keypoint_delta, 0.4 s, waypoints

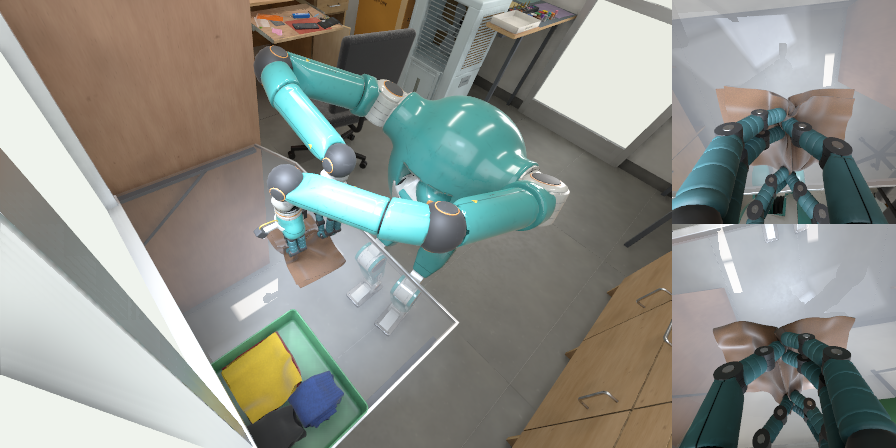R 49 682 519, -5 100 -4, 54 0 -84, 0, tips 0 -8 146, 12 5 146, -12 4 147. L -30 682 461, 6 100 5, -53 -1 85, 0, tips 0 6 146, 12 -6 146, -12 -6 147. Base. Camera 1574, 9 78 62, 99 -12 0

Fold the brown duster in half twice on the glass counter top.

R498453501500500498502500500t500525486i500482490m500481490 L504452497498500501500500502t500475485i500516492m500518490 B500500500
